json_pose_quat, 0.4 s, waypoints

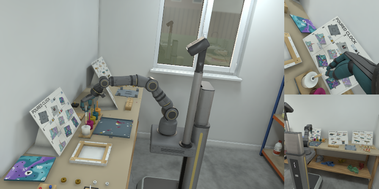R 607 202 1003, 0 0 -100, 94 34 0, 0, tips 12 33 105, 17 45 105, 3 46 106. Base. Camera 225 1513 1625, 3 -94 -34, -99 -6 9
{"arm": {"position": [0.607, 0.202, 1.003], "rotation": [0.001, 0.574, 0.819, 0.002], "gripper": 0.000, "thumb": [0.012, 0.033, 0.105], "index": [0.017, 0.045, 0.105], "middle": [0.003, 0.046, 0.106]}, "base": [0.000, 0.000, 0.000]}

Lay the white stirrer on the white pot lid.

{"arm": {"position": [0.607, 0.199, 0.991], "thumb": [0.012, 0.037, 0.104], "index": [0.017, 0.043, 0.105], "middle": [0.004, 0.043, 0.104]}}
